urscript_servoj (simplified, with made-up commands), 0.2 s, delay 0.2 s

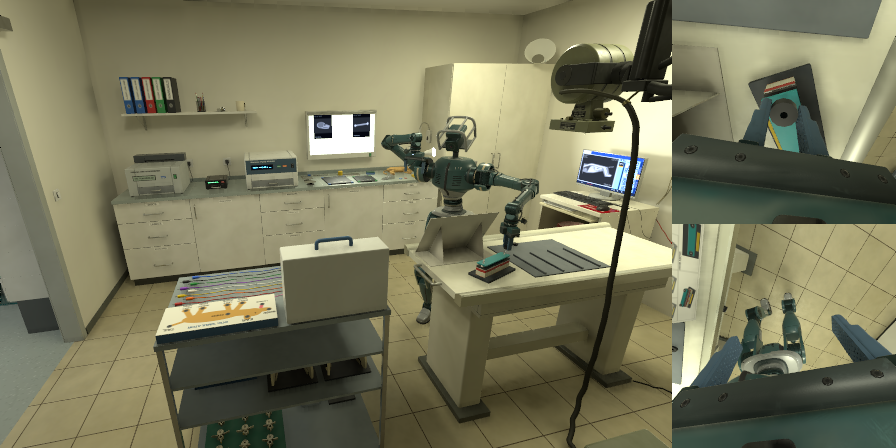R joints 143 42 -102 112 -45 98 -111, 319 -149 429, 0 0 -100, 0 -100 0, 110. L joints 93 67 -104 73 94 -80 139, 483 502 127, -1 1 -100, 72 70 0, 31. Torso joints 463. Base. Camera 2361 906 876, -72 -61 -34, -64 77 -1
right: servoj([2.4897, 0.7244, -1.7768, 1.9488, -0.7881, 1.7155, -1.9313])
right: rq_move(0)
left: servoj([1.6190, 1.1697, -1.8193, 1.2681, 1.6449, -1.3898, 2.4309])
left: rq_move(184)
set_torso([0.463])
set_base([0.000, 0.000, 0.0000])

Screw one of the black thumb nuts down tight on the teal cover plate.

left: servoj([1.6032, 1.1540, -1.8152, 1.2581, 1.6508, -1.3679, 2.4355])
left: rq_move(207)
set_base([0.000, 0.000, -0.0001])
